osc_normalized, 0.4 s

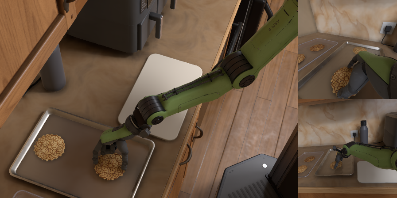R 708 -146 944, 31 43 -85, 81 -59 0, 51, tips 15 2 125, 15 90 125, 6 45 63, -10 42 56. Camera 891 469 2169, -26 -52 -81, -91 41 3

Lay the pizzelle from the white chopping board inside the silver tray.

[0.004, 0.007, -0.090, 0.000, 0.004, 0.004, 0.25, 0.000, 0.000, 0.000, 0.000, 0.000, 0.000, 0.000, 0.000, 0.000, 0.000, 0.000, 0.000]
